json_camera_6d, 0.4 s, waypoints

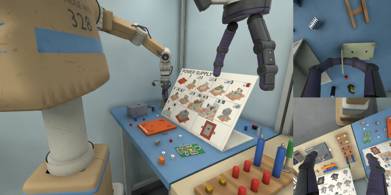R 169 -43 293, 3 96 27, -5 -26 96, 126, tips 0 -74 146, 0 74 147. L 122 30 1026, 3 96 27, -11 -27 96, 0, tips 0 8 129, 0 -6 130. Base. Camera 350, -3 -96 -27
{"right": {"position": [0.169, -0.043, 0.293], "rotation": [-0.999, 0.037, -0.039, -0.047, -0.265, 0.963], "gripper": 0.126, "thumb": [0.000, -0.074, 0.146], "index": [0.000, 0.074, 0.147]}, "left": {"position": [0.122, 0.030, 1.026], "rotation": [-0.994, 0.056, -0.094, -0.106, -0.266, 0.958], "gripper": 0.000, "thumb": [0.000, 0.008, 0.129], "index": [0.000, -0.006, 0.130]}, "base": [0.000, 0.000, 0.000]}

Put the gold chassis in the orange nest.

{"right": {"position": [0.169, -0.043, 0.293], "rotation": [-0.999, 0.037, -0.039, -0.047, -0.265, 0.963], "gripper": 0.126, "thumb": [0.000, -0.074, 0.146], "index": [0.000, 0.074, 0.147]}, "left": {"position": [0.122, 0.026, 1.025], "rotation": [-0.994, 0.056, -0.094, -0.106, -0.267, 0.958], "gripper": 0.001, "thumb": [0.000, -0.011, 0.114], "index": [0.000, 0.024, 0.103]}, "base": [0.000, 0.000, 0.000]}
